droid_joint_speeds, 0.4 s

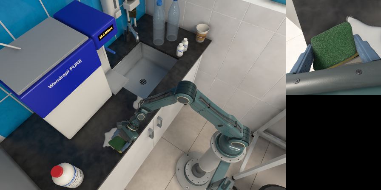R joints -17 45 102 -41 0 134, 478 334 919, 20 74 -64, 97 -26 0, 78. Camera 148 461 1905, 35 -39 -85, -80 -60 -6

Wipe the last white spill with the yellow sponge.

[-0.30, 0.11, -0.29, 0.17, -0.01, 0.31, 0.31]
